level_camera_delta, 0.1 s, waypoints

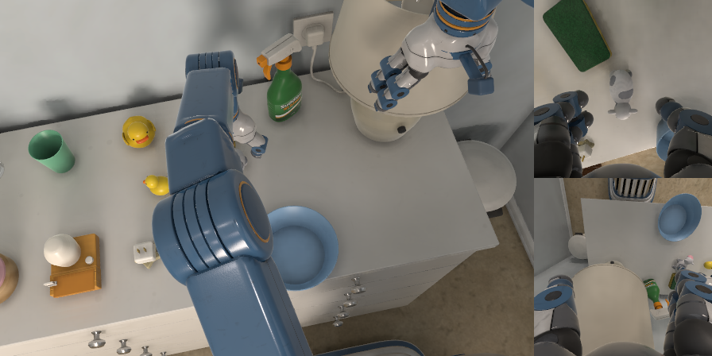R 194 529 383, 0 100 0, -98 0 -19, 115, tips 0 -72 116, 15 70 117, -15 70 117. L -113 783 431, 0 100 0, 98 0 -22, 77, tips 0 50 116, 15 -49 117, -15 -49 117. Camera 898, -5 91 42, 100 6 0

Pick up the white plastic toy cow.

R500500500 L500504499501500500501t500500500i500500500m500500500
